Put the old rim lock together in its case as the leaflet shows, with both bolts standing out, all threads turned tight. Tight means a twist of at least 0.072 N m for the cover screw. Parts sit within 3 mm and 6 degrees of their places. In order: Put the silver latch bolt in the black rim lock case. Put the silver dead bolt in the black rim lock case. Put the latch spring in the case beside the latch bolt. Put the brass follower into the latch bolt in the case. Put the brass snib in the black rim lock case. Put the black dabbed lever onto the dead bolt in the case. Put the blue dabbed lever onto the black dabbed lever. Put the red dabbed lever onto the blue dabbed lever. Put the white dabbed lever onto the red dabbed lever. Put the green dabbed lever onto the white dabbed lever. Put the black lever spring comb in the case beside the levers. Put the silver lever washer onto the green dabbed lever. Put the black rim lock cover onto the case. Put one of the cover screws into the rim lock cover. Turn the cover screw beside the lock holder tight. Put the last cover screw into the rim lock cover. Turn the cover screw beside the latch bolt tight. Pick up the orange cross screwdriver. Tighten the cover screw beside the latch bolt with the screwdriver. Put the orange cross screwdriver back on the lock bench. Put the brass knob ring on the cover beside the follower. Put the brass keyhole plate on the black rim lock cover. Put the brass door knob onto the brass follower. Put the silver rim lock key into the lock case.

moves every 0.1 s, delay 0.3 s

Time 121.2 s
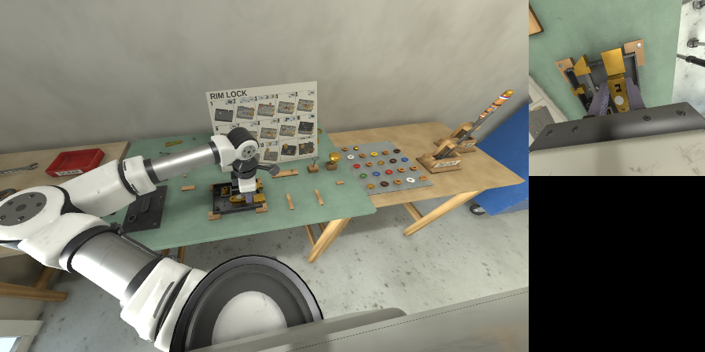C550 R484629334501600499518499402030e412563280 E490550

hold
R500502500
hold
hold
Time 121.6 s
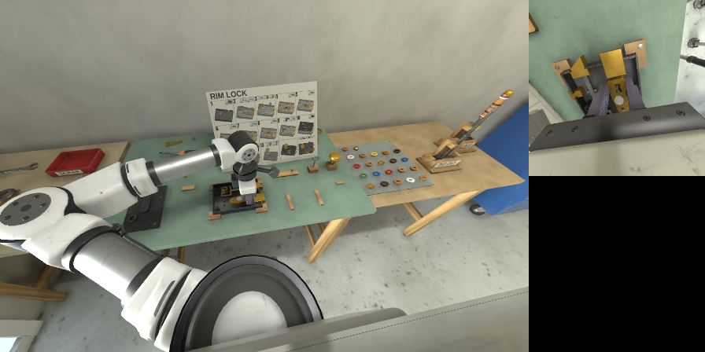C550 R484631334501600499518499402030e412564280 E490550

R500500500500500500510
R500500500500500500507
hold
hold
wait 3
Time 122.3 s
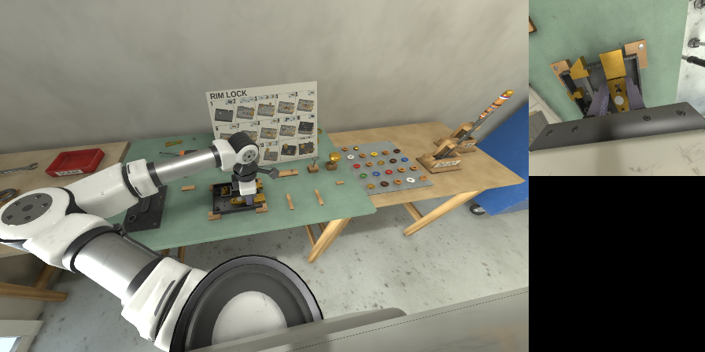C550 R484631334500600499518499402037e412564280 E490550

hold
R500492500
R500484500
R500478500
R500478500
R500481500
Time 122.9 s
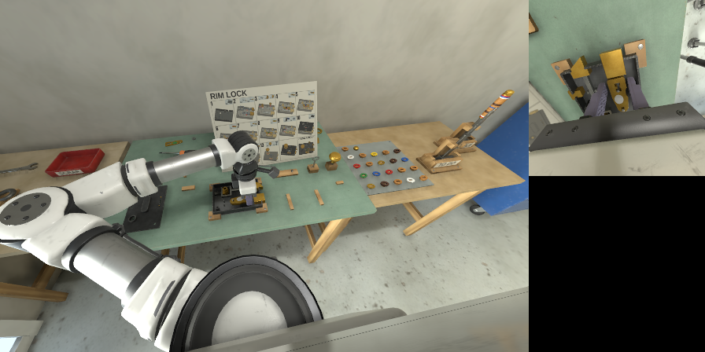C550 R484628334500600499518499402037e412563280 E490550

R500486500
R500492500
hold
hold
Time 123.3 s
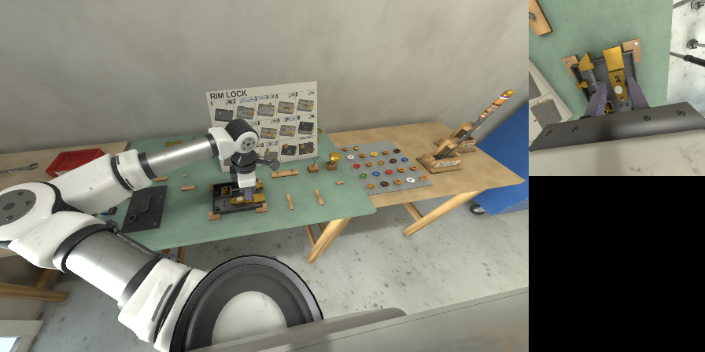C550 R484621334500600499518499402037e413559279 E490550

hold
B500502500
B501505500
B503511500
B504517500
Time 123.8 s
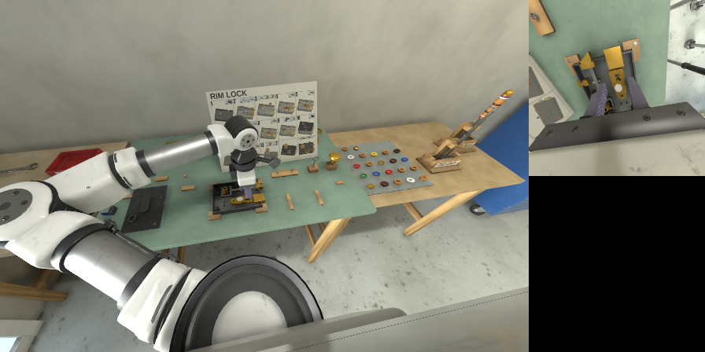C550 R484620334500600499518499402037e413559279 E490550

B506523500
B507528500
B508533500
B508537500
